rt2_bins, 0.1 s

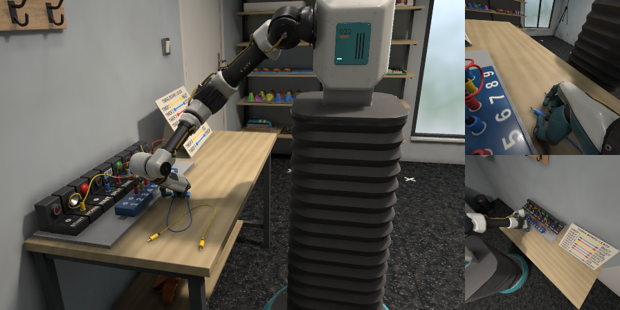R 34 -571 726, -35 -24 -91, -57 82 0, 11, tips 17 28 106, 17 66 108, 6 43 74, -10 40 66, -21 39 60. Base. Camera 1144 -62 1307, -91 -24 -34, -24 97 -3

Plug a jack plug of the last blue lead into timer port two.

0 128 128 126 128 128 128 225 128 128 128 128 128 128 128 128 128 128 128 128 128 128 128 128 128 128
